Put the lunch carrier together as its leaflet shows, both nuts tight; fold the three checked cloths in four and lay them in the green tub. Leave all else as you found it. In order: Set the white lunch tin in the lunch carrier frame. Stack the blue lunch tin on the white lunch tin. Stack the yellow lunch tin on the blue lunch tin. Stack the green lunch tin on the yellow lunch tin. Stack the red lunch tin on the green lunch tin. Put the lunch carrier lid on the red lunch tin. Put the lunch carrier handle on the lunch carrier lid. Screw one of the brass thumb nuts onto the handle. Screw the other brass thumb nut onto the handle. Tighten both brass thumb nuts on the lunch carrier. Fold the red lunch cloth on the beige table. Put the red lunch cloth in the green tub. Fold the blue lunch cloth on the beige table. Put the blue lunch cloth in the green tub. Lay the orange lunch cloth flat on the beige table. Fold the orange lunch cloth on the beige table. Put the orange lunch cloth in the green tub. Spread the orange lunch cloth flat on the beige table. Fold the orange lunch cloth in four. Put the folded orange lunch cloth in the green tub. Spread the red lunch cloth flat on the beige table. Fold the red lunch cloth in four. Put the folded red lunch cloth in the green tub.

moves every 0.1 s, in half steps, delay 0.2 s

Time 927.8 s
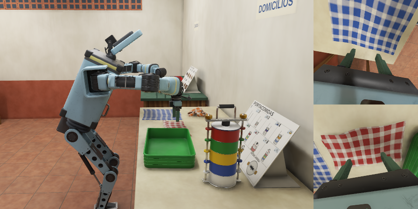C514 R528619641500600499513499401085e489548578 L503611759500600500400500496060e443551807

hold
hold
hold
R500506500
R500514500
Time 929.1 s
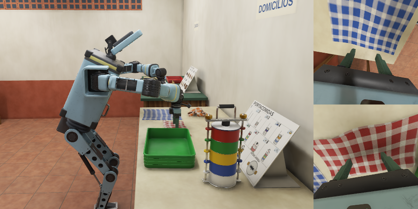C514 R529632642500600500511500401085e490555580 L503611759500600500400500497060e443551807

R500512500
R500508500
hold
R500502500
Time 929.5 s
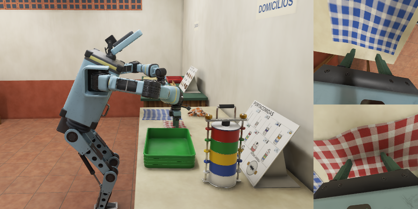C514 R529635642500600500511500401085e490557580 L503611759500600500400500497060e443551807

hold
hold
R500502500500500500490
R500502500500500500490
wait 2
R500502500500500500493
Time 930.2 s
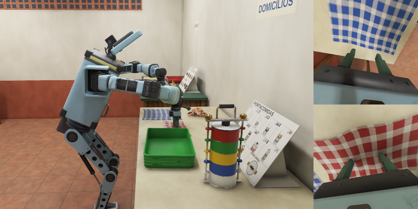C514 R529635642500600500511500401075e490557580 L503611759500600500400500497060e443551807

hold
hold
hold
R500502502502498500492
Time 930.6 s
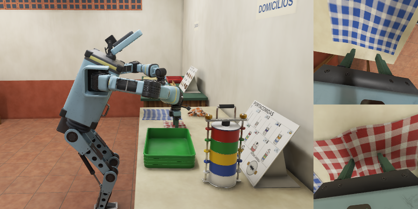C514 R529635642500600499511499401069e490557580 L503611759500600500400500497060e443551807

hold
R500502500500500500500
hold
R500502500500500500492 L500500500
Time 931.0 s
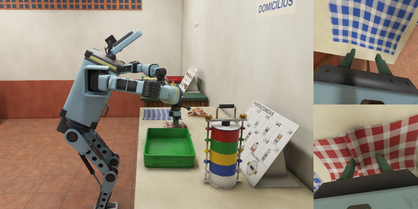C514 R529635642500600500511500401061e490557580 L503611759500600500400500497060e443551807

hold
hold
hold
R500502500500500500493
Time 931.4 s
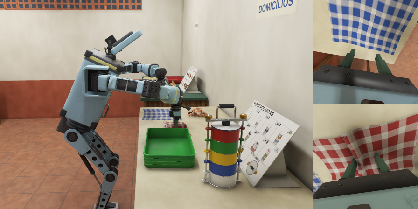C514 R529635642500600500511500401053e490557580 L503611759500600500400500497060e443551807

Re502494502
hold
hold
hold
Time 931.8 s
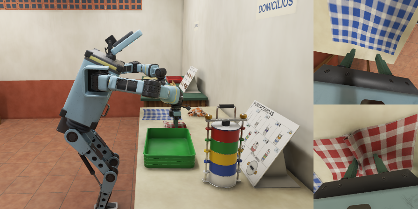C514 R529635642500600500511500401046e490556581 L503611759500600500400500497060e443551807

R500502500502500500492
hold
hold
hold
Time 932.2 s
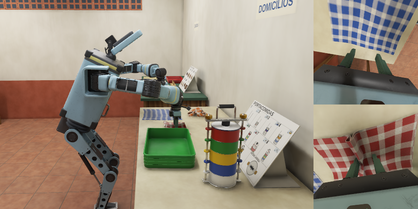C514 R529635642500600500511500401038e490556580 L503611759500600500400500497060e443551807

R500502500500500500492
hold
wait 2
R500502500500500500493
hold
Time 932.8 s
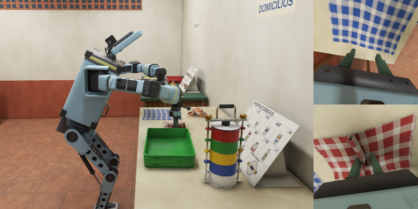C514 R529635642500600500511500401030e490556580 L503611759500600500400500497060e443551807

hold
hold
R498502500500500502492
hold
R500502500
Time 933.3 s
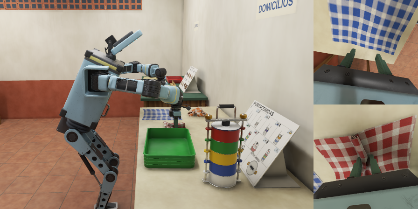C514 R529635642500600500511500401024e490556580 L503611759500600500400500497060e443551807

hold
R500502500500500500493
hold
hold
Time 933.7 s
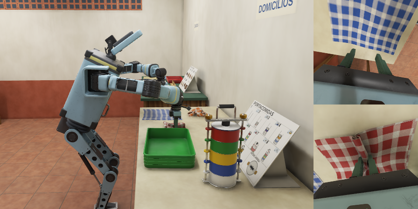C514 R529635642500600500511500401008e490556581 L503611759500600500400500497060e443551807

hold
R500502500500500500495
hold
hold
hold
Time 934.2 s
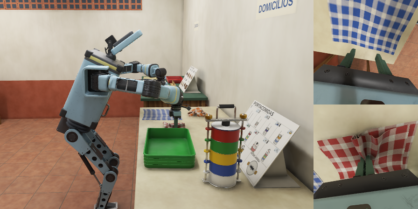C514 R529635642500600500511500401004e490556581 L503611759500600500400500497060e443551807

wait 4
R500500498
R500494498
R500486500
R500478500
R500472500
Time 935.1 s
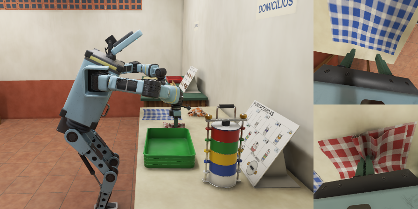C514 R529634642500600500511500401003e490556580 L503611759500600500400500497060e443551807

R502468500
R502466500
R500466500
R500466500
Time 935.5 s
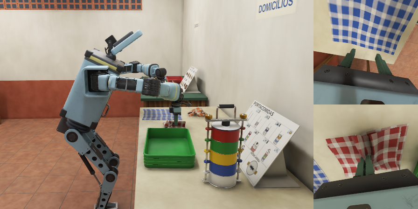C514 R529627642500600500511500401003e490553579 L503611759500600500400500497060e443551807

R500468500
R500468500e500478500
R500466500
R500466500
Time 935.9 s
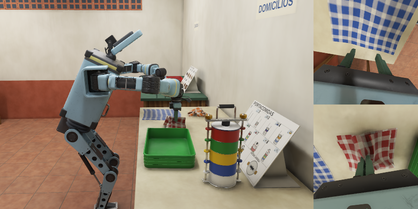C514 R529620642500600500511500401003e489549578 L503611759500600500400500497060e443551807

R500466500
R500466500
R500466500
R500466500
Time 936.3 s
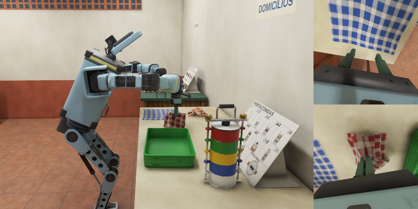C514 R529613642500600500511500401003e489546578 L503611759500600500400500497060e443551807

R500468500
R500472500
R500476500
R500484500
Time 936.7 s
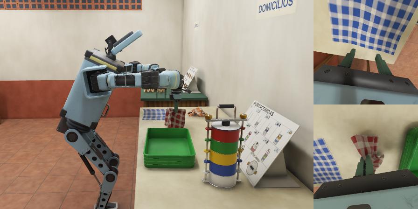C514 R529605642500600501511501401003e488543577 L503611759500600500400500497060e443551807

R500490500
hold
hold
hold
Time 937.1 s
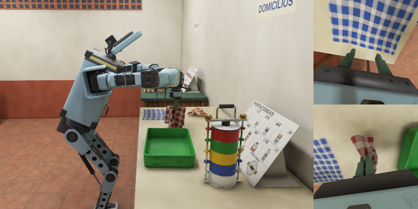C514 R529603642500600500511501401003e488542577 L503611759500600500400500497060e443551807

hold
hold
hold
hold
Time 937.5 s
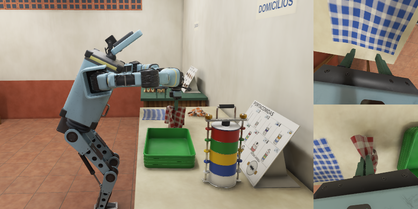C514 R529603642500600500511500401003e488542577 L503611759500600500400500497060e443551807

hold
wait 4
R500494498
R500488496
R501476492e495484493
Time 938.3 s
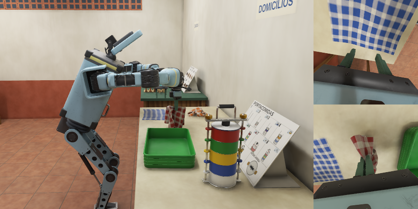C514 R529602642500600500511500401003e488541577 L503611759500600500400500497060e443551807

R501466486e494476495
R502456484
R502452482
R502452480498500500500
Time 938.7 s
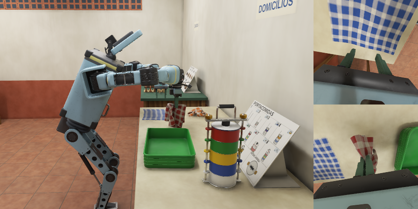C514 R529595639500600501511501401003e487537575 L503611759500600500400500497060e443550807

R502452478
R497458474500502500500
R492468463500504500500
R489478453500506500500
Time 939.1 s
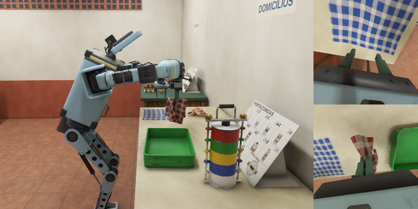C514 R529585634500600500511500401003e484534572 L503611759500600500400500497060e443551807

R485488446500506502500
R482496442500506500500e469500455
R480498440500508500500e465496454
R478498439500508500500e461502452
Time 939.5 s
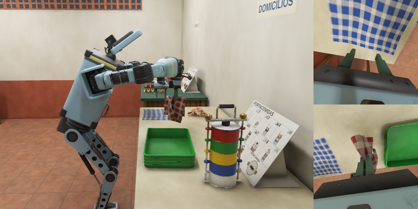C514 R526582623500600500507500400003e478533563 L503611759500600500400500497060e443551807

R478498439500508500500
R480498438498508502500
R481498436498508502500
R478498437500508500500
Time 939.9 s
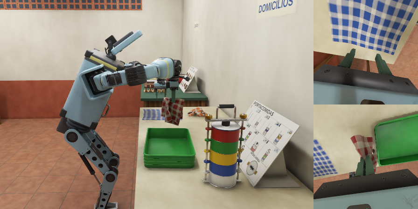C514 R521582609500600500501500400003e470534553 L503611759500600500400500497060e443551807

R478498439500506500500
R480498442500506500500
R484502444500508500500
R487510452
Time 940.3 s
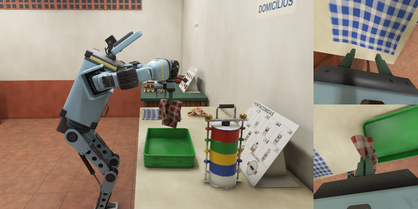C514 R516582596500600500496500400003e461537544 L503611759500600500400500497060e443551807

R490520465500504500500
R492530479e481506488
R497538490
R500540496
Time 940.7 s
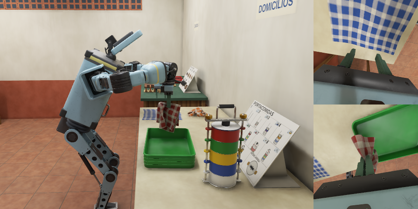C514 R514586588500600500492500400003e455540540 L503611759500600500400500497060e443551807

R500544496
R500538496
R498532498
R500522498
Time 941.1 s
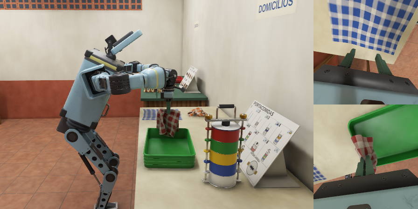C514 R514595587500600500492500400003e454543539 L503611759500600500400500497060e443551807

R500514500
R500506500
hold
hold
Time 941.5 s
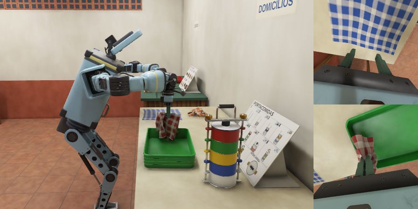C514 R514598587500600500492500400003e454544539 L503611759500600500400500497060e443551807

hold
hold
hold
hold
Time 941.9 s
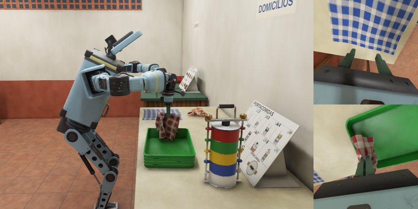C514 R514598587500600500492500400003e454544539 L503611759500600500400500497060e443551807

hold
hold
R500504498
R500508496
R501514492504498500500
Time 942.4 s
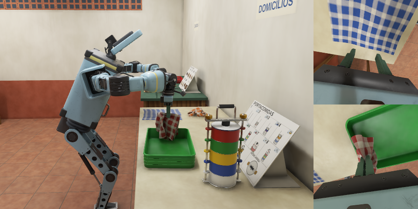C514 R514598587500600500492500400003e454544539 L503611759500600500400500497060e443551807

R499522490506498501500
R499526488506498501500
R499528486506496499500
R500528482510498499500
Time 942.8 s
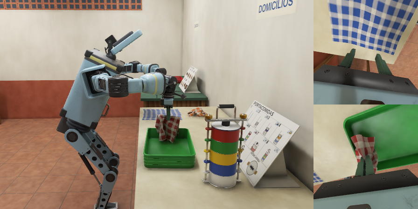C514 R514603585500600504494504400003e452546538 L503611758500600500400500497060e443551807

R500528480510500499500
R500528482510500499500
R500528482512500499500
R500526480512500501500
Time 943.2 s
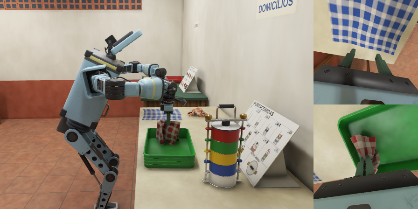C514 R514608581500600510495510401003e449548536 L503611759500600500400500497060e443551807

R500526478512500501500
R500526480512500499500
R500526480512500499500
R500526480510500499500
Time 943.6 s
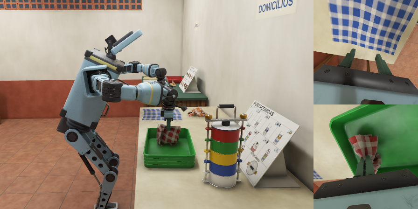C514 R514615576500598520495520402003e445550534 L503611759500600500400500497060e443551807

R500526480510500499500
R500526480512500499500
R500524478512500501500
R500524476512500501500
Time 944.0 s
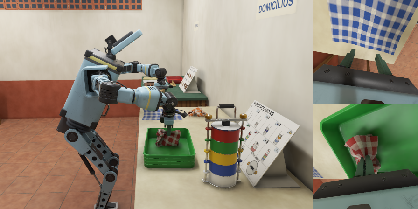C514 R514620572500596527496527404003e443551533 L503611759500600500400500497060e443551807

R500524476510500499500
R500522476510502499500
R498520478510500501500
R500520480510500499500
